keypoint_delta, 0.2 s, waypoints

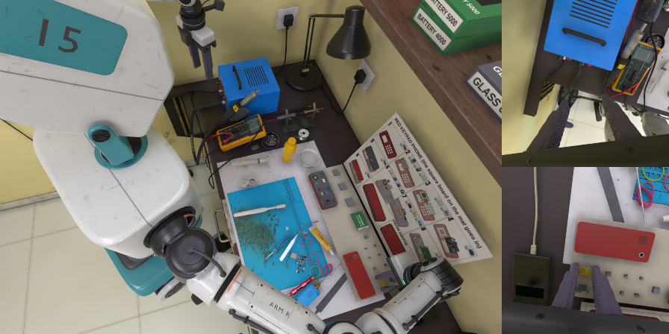R 421 873 41, -3 100 -1, -27 0 96, 24. L -151 648 694, 0 100 0, 66 0 -76, 60. Base. Camera 898, 1 89 45, 100 -2 0

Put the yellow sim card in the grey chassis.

R500500500498500504501500496
